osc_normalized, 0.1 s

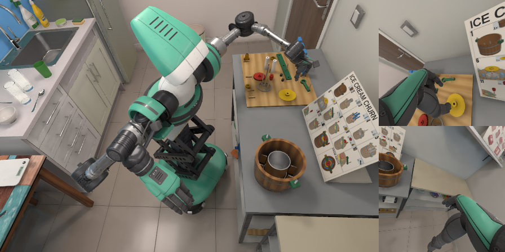R 348 -414 369, 0 0 -100, 100 -1 0, 96, tips 15 -12 123, 21 106 124, 4 106 125, -13 107 122, -28 104 102. L 490 437 197, 0 1 -100, -35 -94 -1, 30, tips 15 -16 124, 15 -78 125, 6 -43 74, -10 -40 66, -21 -39 60. Base. Camera 586 -543 1004, -42 44 -80, 82 55 -13

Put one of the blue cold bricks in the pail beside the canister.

[0.000, 0.000, 0.000, 0.000, 0.000, 0.000, -1.00, 0.000, 0.000, 0.000, 0.000, 0.000, 0.000, 0.000, 0.000, 0.000, 0.000, 0.000, 0.000, 0.000, 0.000, 0.000, -0.014, 0.121, -0.009, 0.002, 0.001, 0.106, 0.38, 0.000, 0.000, 0.000, 0.000, 0.000, 0.000, 0.000, 0.000, 0.000, 0.000, 0.000, 0.000, 0.000, 0.000, 0.000, 0.000, 0.000, 0.000]
